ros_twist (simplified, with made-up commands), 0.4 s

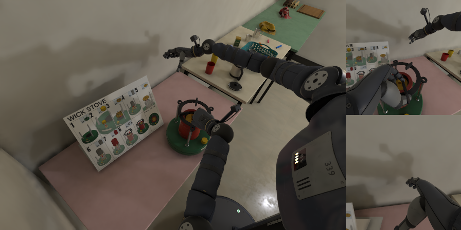R 613 -572 1022, 47 52 -71, 74 -67 0, 96, tips 15 -26 116, 21 119 116, 4 119 117, -13 120 113, -28 116 93. L 352 -296 989, -16 -60 -79, -92 37 -10, 24, tips 14 -19 124, 14 -71 125, 6 -45 63, -10 -43 56, -22 -42 51. Camera 393 261 1621, 12 -63 -77, -95 -30 10

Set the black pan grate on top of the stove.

right_twist: {linear: {x: 0.000, y: 0.000, z: 0.000}, angular: {x: 0.00, y: 0.00, z: 0.00}}
right_gripper: {position: 0.096}
right_thumb: {thumb_x: 0.000, thumb_y: 0.000, thumb_z: 0.000}
right_index: {index_x: 0.000, index_y: 0.000, index_z: 0.000}
right_middle: {middle_x: 0.000, middle_y: 0.000, middle_z: 0.000}
right_ring: {ring_x: 0.000, ring_y: 0.000, ring_z: 0.000}
right_little: {little_x: 0.000, little_y: 0.000, little_z: 0.000}
left_twist: {linear: {x: 0.000, y: 0.000, z: -0.025}, angular: {x: -0.02, y: 0.01, z: 0.00}}
left_gripper: {position: 0.009}
left_thumb: {thumb_x: 0.000, thumb_y: 0.000, thumb_z: 0.000}
left_index: {index_x: 0.000, index_y: 0.000, index_z: 0.000}
left_middle: {middle_x: 0.000, middle_y: 0.000, middle_z: 0.000}
left_ring: {ring_x: 0.000, ring_y: 0.000, ring_z: 0.000}
left_little: {little_x: 0.000, little_y: 0.000, little_z: 0.000}
